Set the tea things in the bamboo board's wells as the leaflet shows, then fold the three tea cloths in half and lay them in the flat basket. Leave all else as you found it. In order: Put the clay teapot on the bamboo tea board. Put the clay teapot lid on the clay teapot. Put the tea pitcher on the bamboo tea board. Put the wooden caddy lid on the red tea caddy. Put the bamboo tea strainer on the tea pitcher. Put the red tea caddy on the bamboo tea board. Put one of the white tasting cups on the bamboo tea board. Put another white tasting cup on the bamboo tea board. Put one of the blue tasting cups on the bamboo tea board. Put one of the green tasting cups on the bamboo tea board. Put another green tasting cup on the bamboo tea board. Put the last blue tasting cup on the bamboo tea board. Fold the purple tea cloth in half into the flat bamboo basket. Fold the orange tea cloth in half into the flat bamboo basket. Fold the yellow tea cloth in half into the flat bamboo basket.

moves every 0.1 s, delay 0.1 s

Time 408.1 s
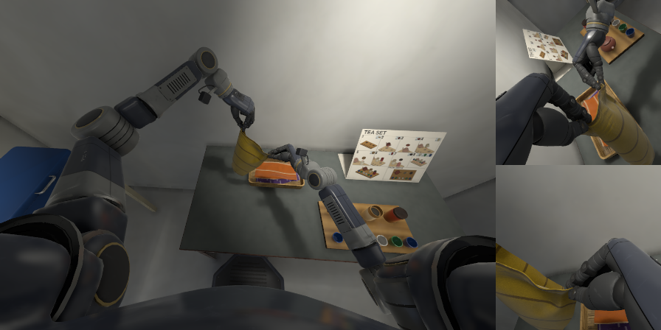C556 R529636360421555527532500595000t513542625i522550626m503549626r490543556l478542551e590623249 L499607370500600500401500510000t515456624i523449626m509448627r490457556l478459551e424566319 E503556

R515491507499499494500 L504501506500487500500
R516490508499498494500 L505501506500486500500
R516489509498497493500 L506501507500486500500
R516489510498497491500 L507500507501486500500e499496500
R516489510498496491500 L507500507501486500500e500494501
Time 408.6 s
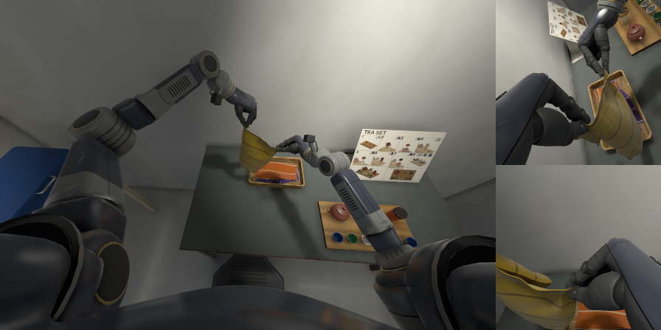C556 R538631365428566522528499596000t513542625i522550626m503549626r490543556l478542551e600616258 L502608375500600500401500484000t514457625i522450626m508449626r490457556l478459551e423565318 E503556

R517488510498496491500 L507500508500486500500e501493501
R518488511499496491500 L508501508500486500500
R517488512499496491500 L509500508501485500500
R517488512498496491500 L510500507501485500500
R517488511498496491500 L510500507500486500500
